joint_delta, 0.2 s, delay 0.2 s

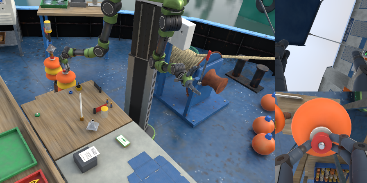R joints 84 6 71 -21 -42 -148, 101 -688 874, -2 1 -100, 25 97 1, 33, tips 0 -25 145, 12 25 146, -12 24 146. L joints 44 -20 141 1 -35 -1, 403 523 1431, 59 55 59, 43 40 -81, 126, tips 0 75 145, 12 -74 147, -12 -74 147. Torso joints 838. Base. Camera 1544 608 2178, -73 -28 -63, -42 90 10

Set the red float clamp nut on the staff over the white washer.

R503499497500504499485t500514496i500487496m500489497 L499500501499500501500 B500500500
